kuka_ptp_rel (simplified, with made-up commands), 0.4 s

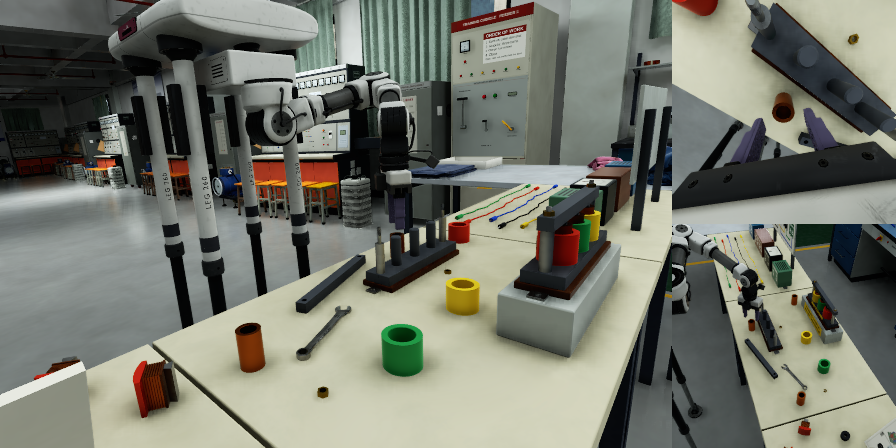R joints -84 105 99 137 86 73 79, 556 98 89, 0 0 -100, 76 -65 0, 54. Torso joints 628. Base. Camera 1083 -609 312, -70 67 -25, 71 70 -7

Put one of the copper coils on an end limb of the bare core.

PTP_REL {A1 1.57, A2 -2.73, A3 6.11, A4 -0.64, A5 6.28, A6 -2.29, A7 -1.55}
